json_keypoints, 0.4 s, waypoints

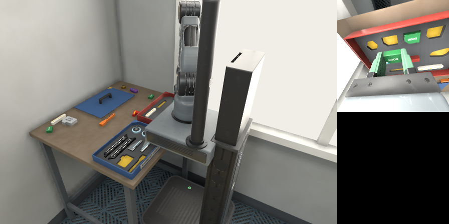R 208 -232 903, 1 1 -100, 1 100 1, 39. Base. Camera -313 856 1606, 41 -73 -55, -87 -50 1
{"arm": {"points": [207.2, -232.8, 1023.5, 207.9, -261.6, 903.3, 208.4, -202.7, 903.6]}, "base": [0.0, 0.0, 0.000]}

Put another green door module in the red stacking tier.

{"arm": {"points": [191.9, -238.2, 1020.4, 191.9, -262.6, 900.3, 191.9, -213.2, 900.4]}}
